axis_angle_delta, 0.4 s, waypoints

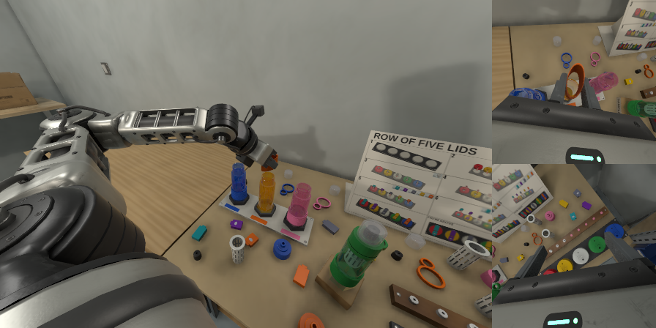R 461 -359 1109, 49 -9 -87, -17 -99 0, 110. L 443 298 1017, 70 -9 -71, -13 -99 0, 27. Base. Head 44 33. Camera 103 62 1279, 60 58 -55, 70 -71 0

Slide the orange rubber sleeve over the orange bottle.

right position: 0.0 0.0 0.0
left position: -0.1 0.1 -2.5; rotation: -0.15 0.67 -0.73 0.1; gripper: 0.0
base: 0.0 0.0 0.0
